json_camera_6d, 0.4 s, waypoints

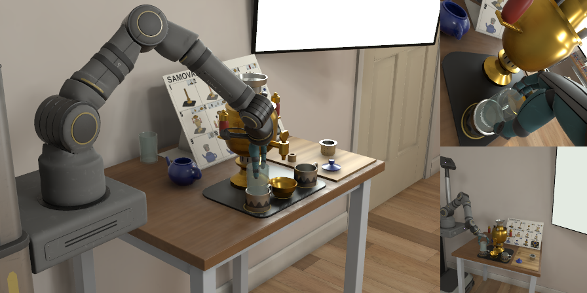R 96 58 1625, 2 94 35, 21 -35 91, 51, tips 12 8 104, 20 71 105, 5 71 105. Base. Camera 730, -1 -94 -35
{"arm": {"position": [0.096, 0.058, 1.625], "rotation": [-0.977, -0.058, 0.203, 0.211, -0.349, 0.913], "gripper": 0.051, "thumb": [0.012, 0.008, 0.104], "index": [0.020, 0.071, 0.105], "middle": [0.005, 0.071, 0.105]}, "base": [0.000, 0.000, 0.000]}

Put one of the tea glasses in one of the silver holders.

{"arm": {"position": [0.096, 0.077, 1.632], "rotation": [-0.977, -0.057, 0.204, 0.211, -0.350, 0.913], "gripper": 0.036, "thumb": [0.014, 0.019, 0.103], "index": [0.019, 0.066, 0.105], "middle": [0.005, 0.065, 0.104]}, "base": [0.000, 0.000, 0.000]}
